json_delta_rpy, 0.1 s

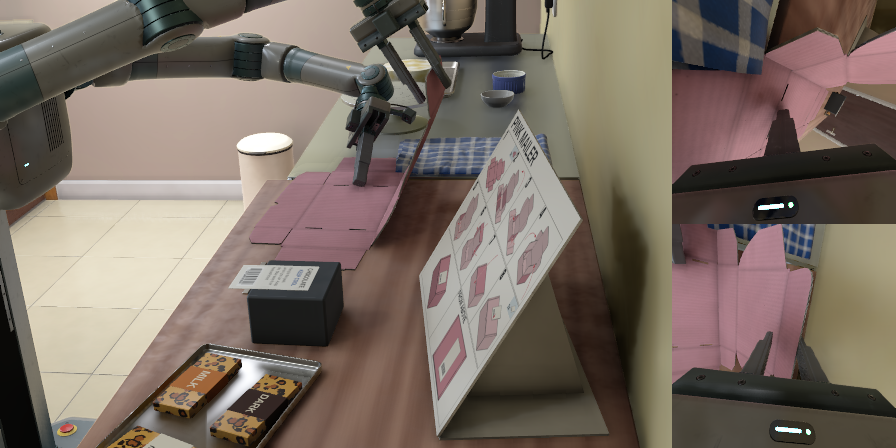R 842 102 234, 51 1 -86, 86 0 51, 42. L 678 225 18, 0 -84 -54, 49 -47 73, 0. Base. Camera 1027 -1434 619, -22 90 -38, 98 21 -6

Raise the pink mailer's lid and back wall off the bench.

{"right": {"position": {"x": -2.0, "y": -0.7, "z": 20.6}, "rotation": {"roll": 0.4, "pitch": -0.8, "yaw": 0.3}, "grip": 0.52}}
